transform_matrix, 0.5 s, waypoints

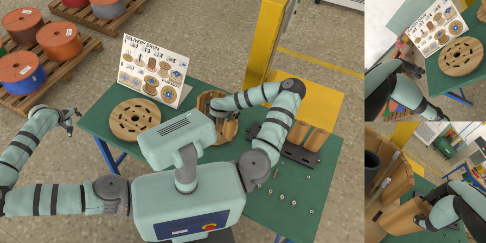R 407 -290 190, 0 0 -100, 42 -91 1, 14, tips 12 26 104, 17 53 105, 3 54 105. L 398 379 346, 0 0 -100, -94 34 0, 81, tips 13 10 103, 18 -89 104, 3 -90 105. Base. Camera -323 62 1289, 57 -9 -82, -18 -98 -1
right matrix: 0.909 0.417 0.004 0.407 0.417 -0.909 -0.005 -0.290 0.002 0.006 -1.000 0.190; gripper: 0.014; thumb: 0.012 0.026 0.104; index: 0.017 0.053 0.105; middle: 0.003 0.054 0.105
left matrix: -0.338 -0.941 0.001 0.398 -0.941 0.338 0.000 0.379 0.000 -0.001 -1.000 0.346; gripper: 0.081; thumb: 0.013 0.010 0.103; index: 0.018 -0.089 0.104; middle: 0.003 -0.090 0.105
base: 0.000 0.000 0.000

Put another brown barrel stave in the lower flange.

right matrix: 0.987 0.160 0.001 0.424 0.160 -0.987 -0.005 -0.197 0.000 0.005 -1.000 0.191; gripper: 0.000; thumb: 0.014 0.044 0.097; index: 0.017 0.040 0.101; middle: 0.003 0.047 0.103
left matrix: -0.338 -0.941 0.002 0.398 -0.941 0.338 -0.001 0.380 0.000 -0.002 -1.000 0.346
